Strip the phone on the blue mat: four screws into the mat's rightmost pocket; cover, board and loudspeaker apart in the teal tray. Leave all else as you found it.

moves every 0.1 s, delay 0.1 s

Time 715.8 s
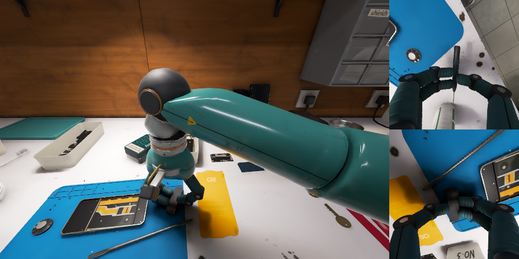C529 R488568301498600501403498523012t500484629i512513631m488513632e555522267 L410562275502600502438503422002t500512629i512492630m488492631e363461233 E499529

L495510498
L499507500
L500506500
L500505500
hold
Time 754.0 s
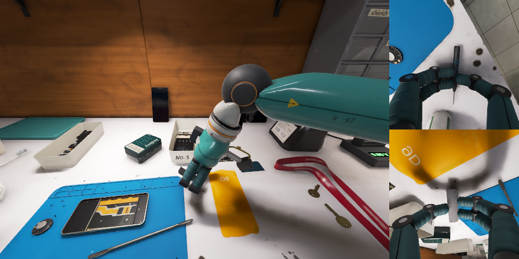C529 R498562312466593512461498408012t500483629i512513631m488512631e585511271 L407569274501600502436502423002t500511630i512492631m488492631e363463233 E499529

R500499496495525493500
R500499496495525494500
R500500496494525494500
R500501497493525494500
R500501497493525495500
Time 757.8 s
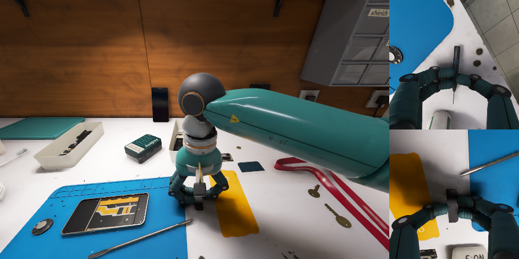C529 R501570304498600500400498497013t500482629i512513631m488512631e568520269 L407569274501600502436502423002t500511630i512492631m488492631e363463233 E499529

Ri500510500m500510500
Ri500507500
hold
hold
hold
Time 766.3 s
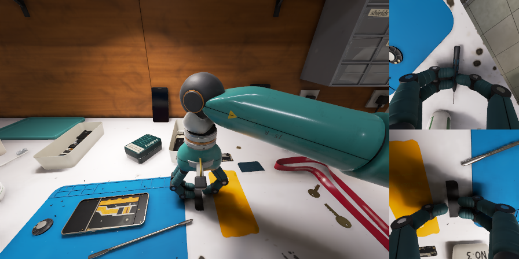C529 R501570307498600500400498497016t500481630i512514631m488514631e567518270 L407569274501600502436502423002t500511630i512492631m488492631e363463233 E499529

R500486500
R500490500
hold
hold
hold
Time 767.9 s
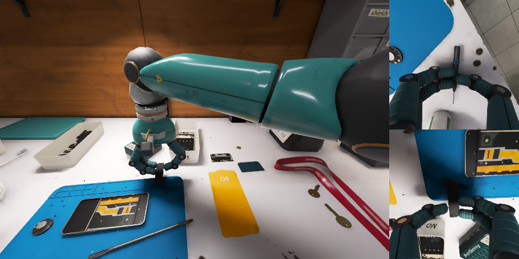C529 R477562317498600499401498488016t500481630i512514631m488514631e541505278 L407569274501600502436502423002t500511630i512492631m488492631e363463233 E499529

hold
hold
hold
hold
hold
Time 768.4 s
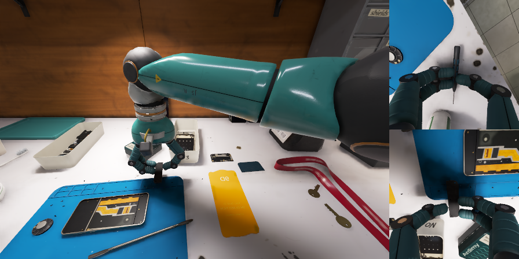C529 R477561317498600499401498488016t500481630i512514631m488514631e541505278 L407569274501600502436502423002t500511630i512492631m488492631e363463233 E499529

hold
hold
hold
hold
hold
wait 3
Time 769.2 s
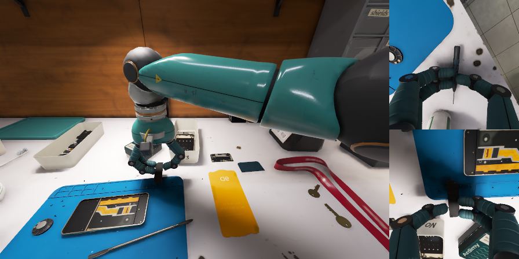C529 R477562317498600499401498488016t500481630i512514631m488514631e541505278 L407569274501600502436502423002t500511630i512492631m488492631e363463233 E499529

hold
hold
hold
hold
hold
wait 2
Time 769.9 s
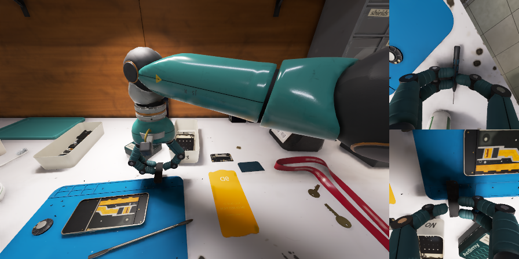C529 R477562317498600499401498488016t500481630i512514631m488514631e541505278 L407569274501600502436502423002t500511630i512492631m488492631e363463233 E499529

hold
hold
hold
hold
hold
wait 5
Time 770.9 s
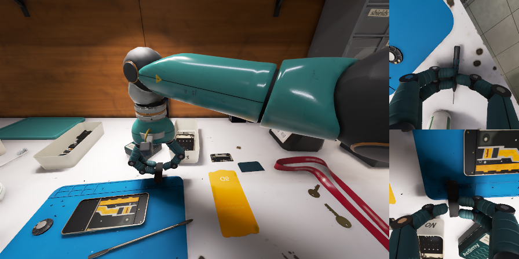C529 R477562317498600499401498488016t500481630i512514631m488514631e541505278 L407569274501600502436502423002t500511630i512492631m488492631e363463233 E499529

hold
hold
hold
Rt500503498
hold
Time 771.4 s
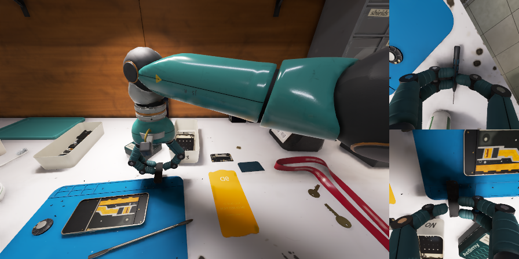C529 R477562317498600499401498488016t500481630i512514631m488514631e541505278 L407569274501600502436502423002t500511630i512492631m488492631e363463233 E499529

hold
hold
Rm500498500
hold
hold
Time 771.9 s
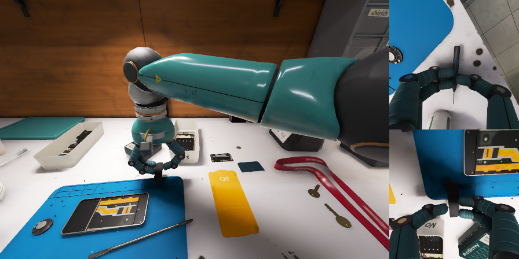C529 R477562317498600499401498488016t500481630i512514631m488515631e541505278 L407569274501600502436502423002t500511630i512492631m488492631e363463233 E499529

Rm500498499
hold
hold
hold
Rt500503499
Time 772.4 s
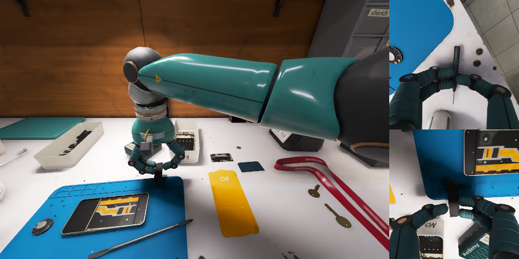C529 R477562317498600499401498488016t500481629i512514631m488515631e541505278 L407569274501600502436502423002t500511630i512492631m488492631e363463233 E499529

hold
hold
hold
hold
hold
hold
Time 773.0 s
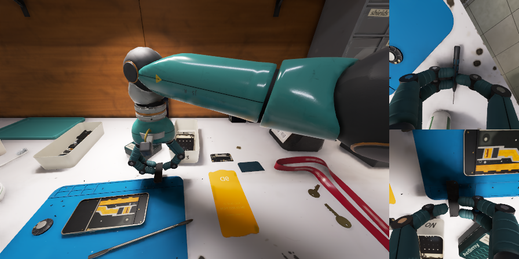C529 R477562317498600499401498488016t500482630i512514631m488515631e541505278 L407569274501600502436502423002t500511630i512492631m488492631e363463233 E499529

hold
hold
hold
hold
hold
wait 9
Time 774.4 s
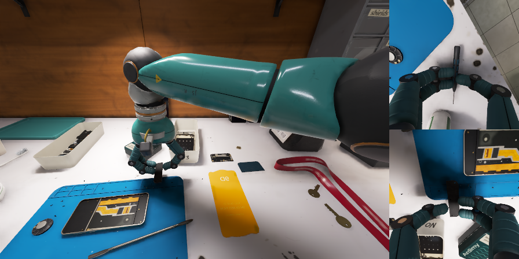C529 R477562317498600499401498488016t500482630i512514631m488515631e541505278 L407569274501600502436502423002t500511630i512492631m488492631e363463233 E499529

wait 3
Rm500497498
hold
hold
Rm500498499
hold
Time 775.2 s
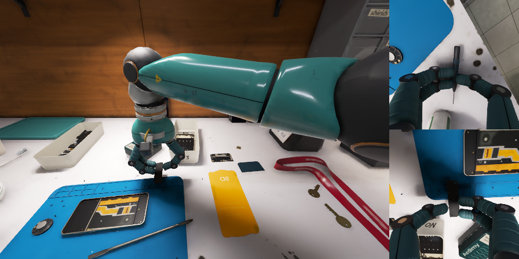C529 R477562317498600499401498488016t500481630i512514631m488514631e541505278 L407569274501600502436502423002t500511630i512492631m488492631e363463233 E499529

R501501499
R504505498
R507510496
R509513494
R509513494
R506508497
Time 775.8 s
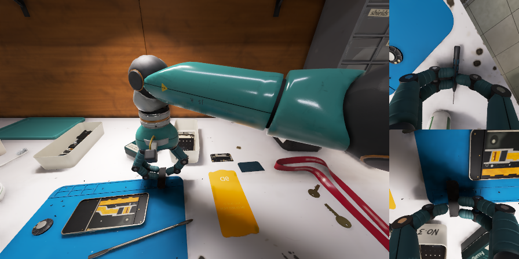C529 R479565316498600499401498488016t500481630i512514631m488514631e544508276 L407569274501600502436502423002t500511630i512492631m488492631e363463233 E499529

R502503499
hold
hold
hold
hold
R500501500
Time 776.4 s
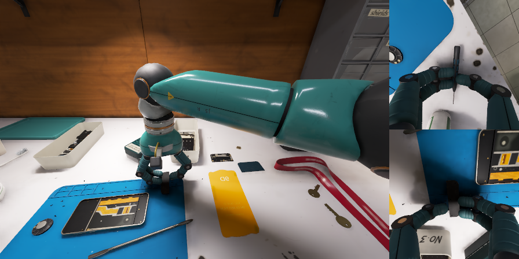C529 R481567315498600499401498488016t500481630i512514631m488514631e546509276 L407569274501600502436502423002t500511630i512492631m488492631e363463233 E499529

R500503500
R500504500
R500503500
R500502499
hold
